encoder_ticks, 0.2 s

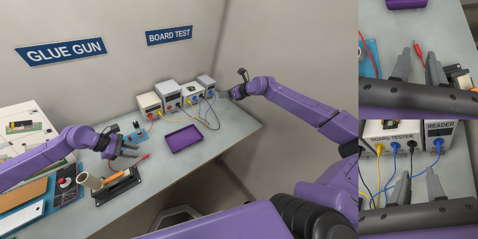R joints 116 79 64 97 93 46 -25, 623 -392 918, 69 32 -64, 42 -91 1, 30. L joints 89 70 84 123 103 63 -71, 411 115 846, -4 -69 -72, -100 7 0, 30. Torso joints 618. Base. Head -13 48. Camera 126 -17 1333, 65 -15 -74, -23 -97 0
3365,2945,2775,3146,3103,2570,1758,30,3063,2841,3006,3444,3222,2763,1243,30,618,0,0,2048,1899,2595

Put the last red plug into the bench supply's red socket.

3365,2946,2775,3147,3101,2571,1759,30,3047,2841,2995,3432,3232,2773,1185,30,618,0,0,2048,1900,2595
